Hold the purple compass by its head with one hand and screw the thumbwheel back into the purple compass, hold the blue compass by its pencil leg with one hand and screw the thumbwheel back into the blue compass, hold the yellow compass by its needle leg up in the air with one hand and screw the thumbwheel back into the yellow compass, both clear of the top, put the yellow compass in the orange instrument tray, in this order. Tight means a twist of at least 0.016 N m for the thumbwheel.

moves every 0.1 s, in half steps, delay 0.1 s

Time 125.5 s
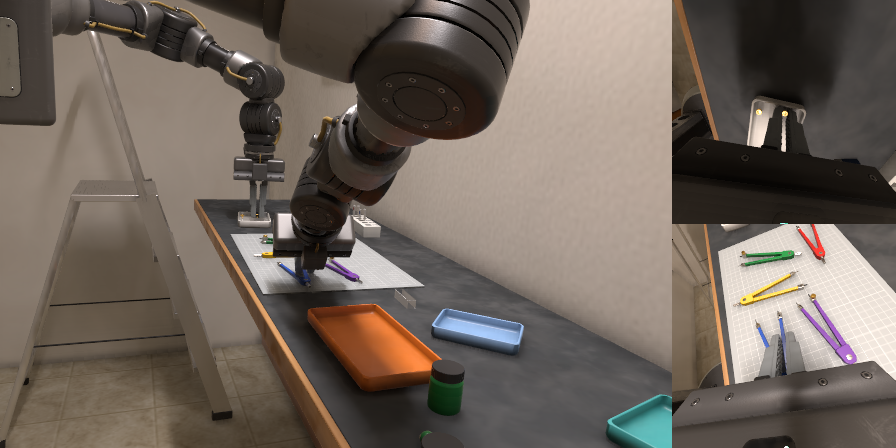C512 R487564448487567573598500517005e514491342 L455564543500600500598500519006e402467553

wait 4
L500486500
L501468496500498500500
L508454483500490500500
L515454462500480500500
L527468433500468500500e537480477
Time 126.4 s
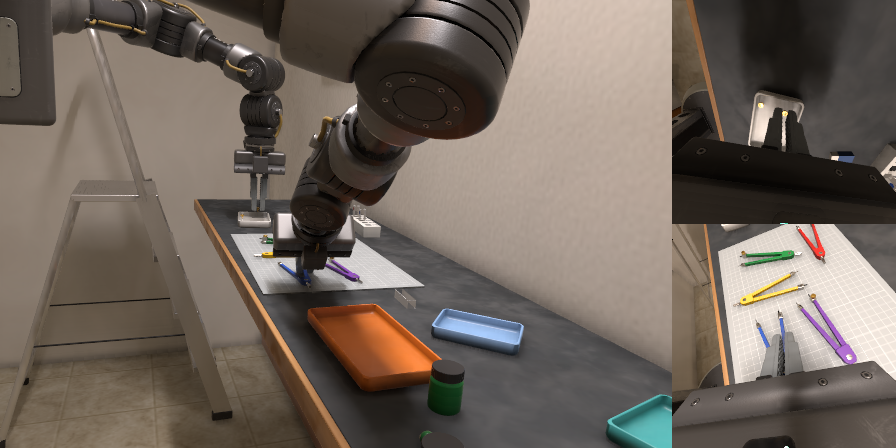C512 R487564448487567573598500517005e514491342 L455559542500600500598500521006e402464553

L539484411500458500500e558478466
L544496400500450500500e568490454
L545500398500446500500e569500449
L544502397500442500500e568500448
L544496400499442499500e566496441
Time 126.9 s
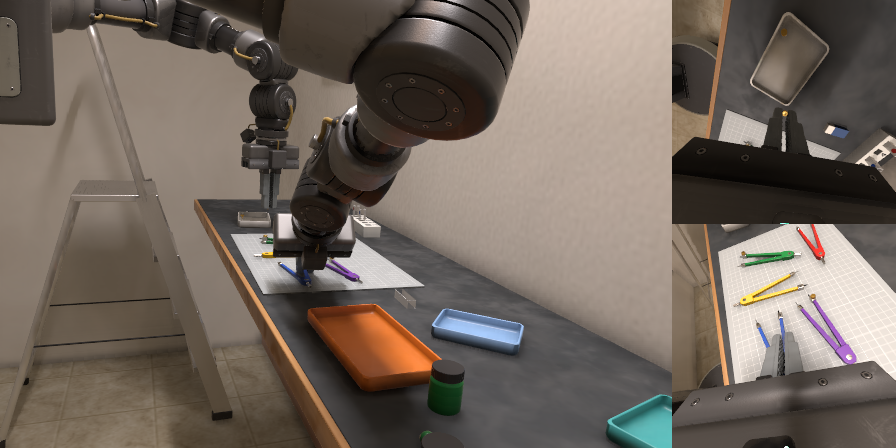C512 R488564448487567573599500517005e514491342 L465555521500600501583500555006e415461545

L541500400499440499500e565502437
L541500400499440501500e563498436
L544498400500438500500e563502430
L543502401500438500500e560506424
L541502400500440500500e556500419
